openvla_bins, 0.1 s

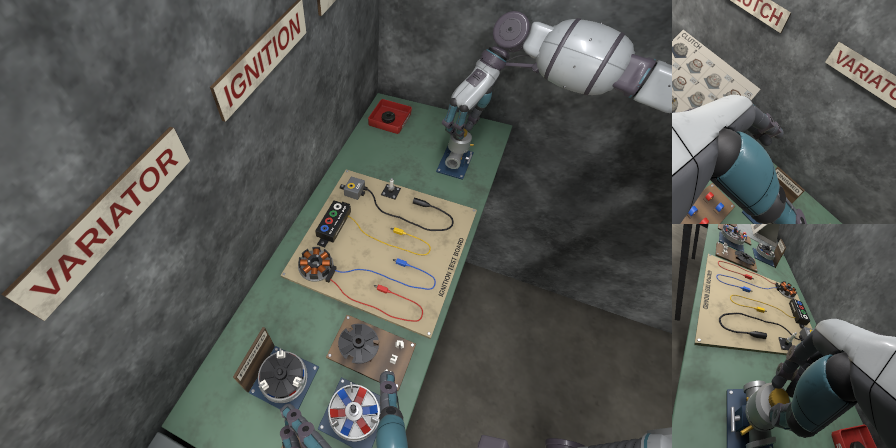R 345 -261 1132, 4 59 81, -84 45 -29, 20, tips 22 36 154, 34 77 156, 9 76 155. L 6 243 572, -28 -39 88, 94 -29 17, 119, tips 21 13 152, 30 -130 154, 6 -130 154. Base. Camera 921, -7 -58 -81

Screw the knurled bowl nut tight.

128 128 128 128 128 128 5 128 132 127 128 126 128 128 126 127 128 128 128 128 128 128 255 128 128 128 128 128 128 128 128 128 128 128 128
